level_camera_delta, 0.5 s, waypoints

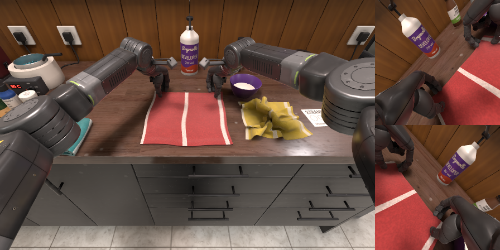R 105 403 603, 0 100 0, -30 0 95, 26, tips 15 26 124, 24 67 125, 6 67 125, -10 40 66, -21 39 59. L -101 403 607, 0 100 0, -30 0 -95, 25, tips 15 -27 124, 23 -67 126, 6 -67 125, -10 -40 66, -21 -39 59. Base. Head 0 39. Camera 1333, 0 70 72, 100 0 0

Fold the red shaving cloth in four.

R500507499500500500501t500500500i500499500m500500500r500500500l501500500 L500507500500500500501t500500500i500500499m500500500r500500500l500500500 B500500500
